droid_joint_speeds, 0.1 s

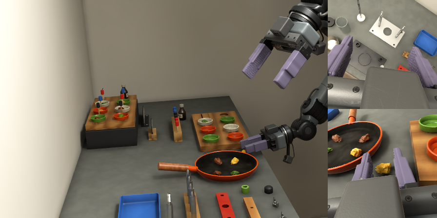R joints -26 -6 1 66 -7 40 -11, 332 -178 30, 99 5 -16, 5 -100 0, 37. L joints -2 1 17 137 4 -90 -2, 462 384 420, 67 22 -71, 31 -95 0, 94. Torso joints 631. Base. Camera 792 1320 673, -12 -95 -30, -99 15 -7

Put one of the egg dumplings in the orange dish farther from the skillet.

[-0.31, 0.22, -0.08, 0.86, -0.17, -1.16, 0.10, 0.61, 0.01, 0.00, 0.00, 0.00, 0.00, 0.00, -0.01, 0.00, 0.000, 0.000, 0.000, 0.00]
